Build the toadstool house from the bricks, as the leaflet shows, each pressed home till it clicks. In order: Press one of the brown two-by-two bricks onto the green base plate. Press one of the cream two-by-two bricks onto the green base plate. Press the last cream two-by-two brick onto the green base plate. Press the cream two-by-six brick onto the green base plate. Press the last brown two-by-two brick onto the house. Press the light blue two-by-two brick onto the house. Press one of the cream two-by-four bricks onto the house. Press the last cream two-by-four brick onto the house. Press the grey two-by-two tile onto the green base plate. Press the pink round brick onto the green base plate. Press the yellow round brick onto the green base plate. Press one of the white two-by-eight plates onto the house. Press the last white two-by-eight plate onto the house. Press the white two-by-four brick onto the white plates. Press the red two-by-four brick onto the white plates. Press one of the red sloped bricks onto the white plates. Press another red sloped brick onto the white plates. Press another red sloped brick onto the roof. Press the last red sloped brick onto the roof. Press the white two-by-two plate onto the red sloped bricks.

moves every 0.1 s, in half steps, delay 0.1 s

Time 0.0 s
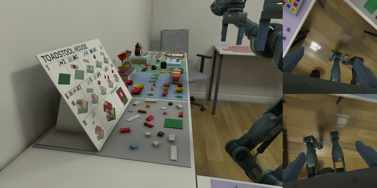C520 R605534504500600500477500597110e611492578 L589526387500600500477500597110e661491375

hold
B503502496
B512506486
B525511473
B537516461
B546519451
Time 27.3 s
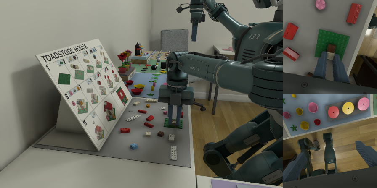C520 R568534530500600500518500598110e612500588 L531593416499600501598501482015e568535349

L502504501
L504508501
L504514499
L502520499
L502524499
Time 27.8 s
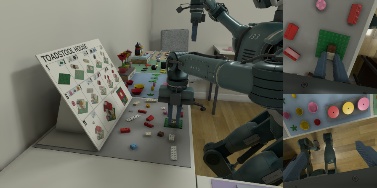C520 R568534530499600500518500598110e612500588 L531593416499600501598502482015e568535349

L502528499
hold
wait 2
L504514499
L502502499
L500498500
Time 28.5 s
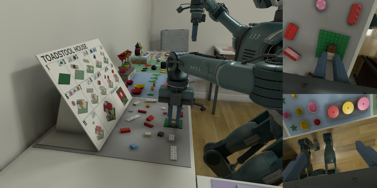C520 R568534531499600500518500598110e612500588 L531593416498600501598502482015e568535349

L496498499
L496500499
L500504500
L504504499
L506502498
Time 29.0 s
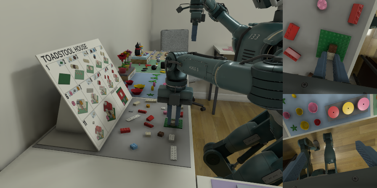C520 R568534530500600500518500598110e612500588 L530593416499600501598501482015e567535350

L502502499
L496504501
L499502502
L504502501
L501502502
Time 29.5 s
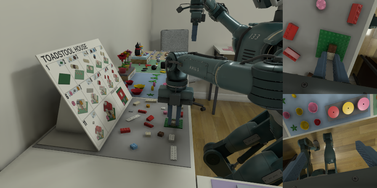C520 R568534530500600500518500598110e612500588 L530593416500600501598501482015e568535350

L496502501
L498502501
L504502499
L501502502
L497504503
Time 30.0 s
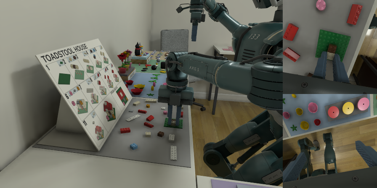C520 R568534530500600500518500598110e612500588 L531593416499600501598501482015e568535349

L494508502
L496516501
L498520501
L498522501
L498524501
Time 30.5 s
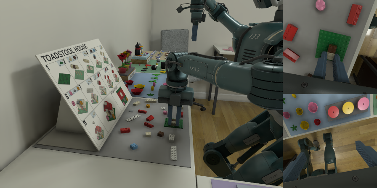C520 R568534530499600500518500598110e612500588 L531594416499600501598501482015e567536350

hold
hold
L498512501
L498502501499500498510
L498500501499500498506
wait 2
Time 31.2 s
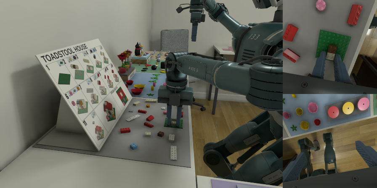C520 R568534530500600500518500598110e612500588 L530594416500600501598500482021e567536350

L498498501
L498486501e499488498
L495474497501500502504
L474476480500494500500
L448486463500486500500
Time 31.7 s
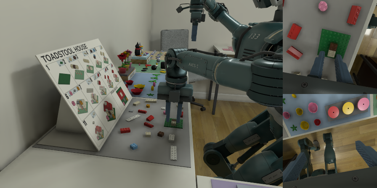C520 R568534530500600500518500598110e612500588 L528590414500600501599500483025e567534350

L430498449500482500500
L424506444500484500500
L434510450500484500500
L450510462498484501500
L471506479
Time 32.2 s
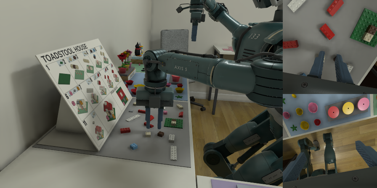C520 R568534530500600500518500598110e612500588 L512590402500600501600500498025e567534350

hold
hold
hold
L497506497
L492512494
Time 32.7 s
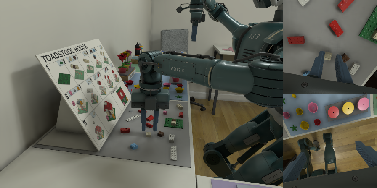C520 R568534530500600500518500598110e612500588 L509591400500600500600500500025e566535351

L495516495
L500518500
L500512500
L500504500
hold
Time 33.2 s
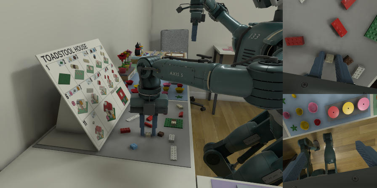C520 R568534530500600500518500598110e612500588 L508595400500600500600500500025e566536351

L500500500500500500475
L500500500
hold
hold
L500496500
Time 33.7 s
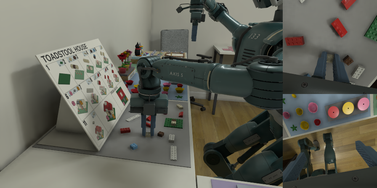C520 R568534530500600500518500598110e612500588 L508595400500600500600500500015e566536351

L500480500
L503464503
Re499500498 L521468523500504500500e500484500
L541480545500510500500
L556492561500512500500
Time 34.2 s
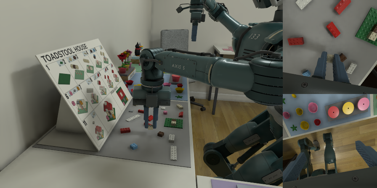C520 R568534530500600500518500598110e612500588 L513588405499600500600501496015e566533351

L563502570500512500500
L566506573499512498500
L565506571501512498500
L556508559502512499500
L541510545502512499500
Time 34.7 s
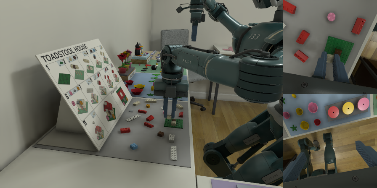C520 R568534530500600500518500598110e612500588 L529589422500600500599500486015e563534354

L523506525
L507502509500502500500
hold
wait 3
L499500498
hold
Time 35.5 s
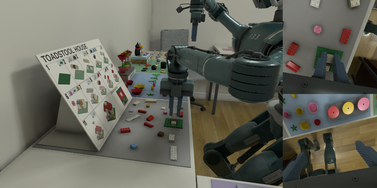C520 R568534530500600500518500598110e612500588 L533590427500600500598500482015e560535356

L499500498
hold
hold
hold
L498508501e497498503
L498518499499502498500e497498503
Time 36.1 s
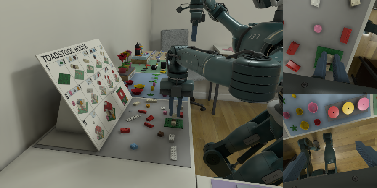C520 R568534530500600500518500598110e612500588 L533590426500600500598500482015e560535356

L497516497
L499510496
L499506498
L502504499
L504504499
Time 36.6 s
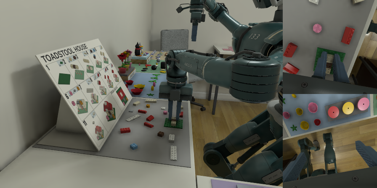C520 R568534530500600500518500598110e612500588 L532593426500600500598500481015e560535356

L506502498
L501502498
L496504499
L496508499
L496514501
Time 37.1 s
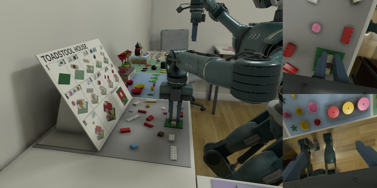C520 R568534530499600500518500598110e612500588 L533594425501600500598499481015e561535356

L498520501
L498522501
L498524501
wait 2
L498512501
L498504501500500500510
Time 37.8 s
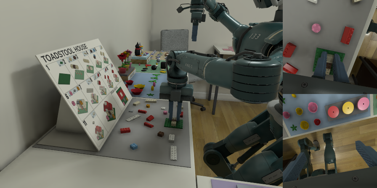C520 R568534530499600500518500598110e612500588 L533594425500600500598500481015e561535356

L498502501500500500506
L498496501
L498484501
L497472505500498500536
L488474530500496500500
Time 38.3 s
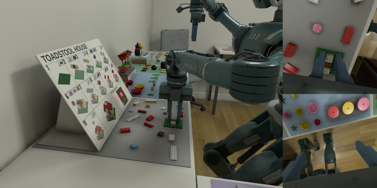C520 R568534530500600500518500598110e612500588 L532592426500600500598500481022e560534356

L473482561500494500500
L465494582500492500500
L461502592500492500500e443498584
L462506596500492500500e448496589
L460504596502492499500e456498589
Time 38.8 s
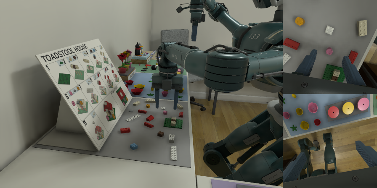C520 R568534530500600500518500598110e612500588 L525589442501600500599499487057e549534371

L460504596502492501500
L462506594501492502500
L466510580500492500500
L475510559500494500500
L486506531501496502500
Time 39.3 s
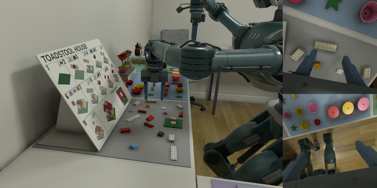C520 R568534531500600500518500598110e612500588 L515591467501600500600499495057e539534396

L496502509
hold
L500500500
hold
L498504499502500499500
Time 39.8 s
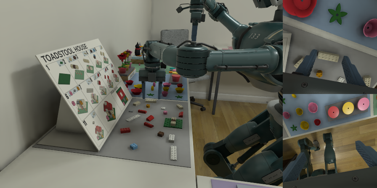C520 R568534530500600500518500598110e612500588 L513591471500600500600500496057e539535400

L496510495
L499514496
L500518500
L500512500
hold
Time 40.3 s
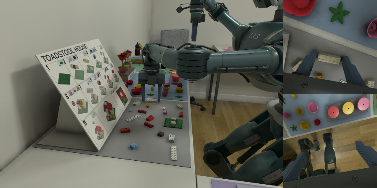C520 R568534530500600500518500598110e612500588 L513595471500600501600500496057e539536400

hold
L500500500500500500460
L500500500500500500460
L500500500500500500460
L500500500500500500490
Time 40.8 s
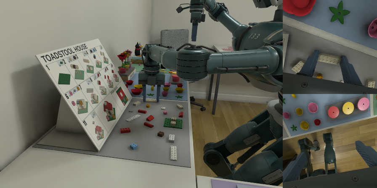C520 R568534530500600500518500598110e612500588 L513595471500600501600500496047e539537400

L500496500500500500490
L500480500500500500490
L499466498500498500500
Re502500499 L502468485500486500500e502478485
L507480471500470500500
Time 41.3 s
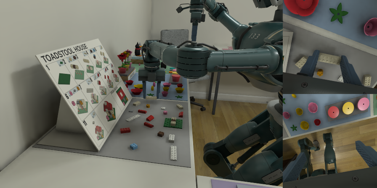C520 R568534530500600500518500598110e612500588 L513590470500600501600500498047e539535399

L512490459500464500500
L512496455500462500500
L514498453499462498500
L514500453499464498500
L513502451498464501500
